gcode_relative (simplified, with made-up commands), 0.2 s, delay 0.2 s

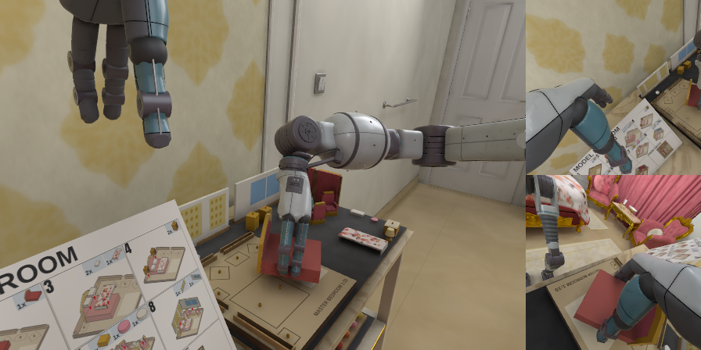R 542 95 899, 0 0 -100, -63 78 0, 111, tips 21 -6 154, 30 126 155, 6 124 155. L 464 452 1228, 0 0 -100, -100 0 0, 119, tips 22 14 152, 30 -130 154, 6 -130 154. Base. Camera 130 564 1287, 70 -63 -34, -65 -76 5

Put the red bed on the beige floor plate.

T1 G91 G1 X-6.6 Y20.3 Z0.4 A0.0 B0.1 C15.2 S96.3
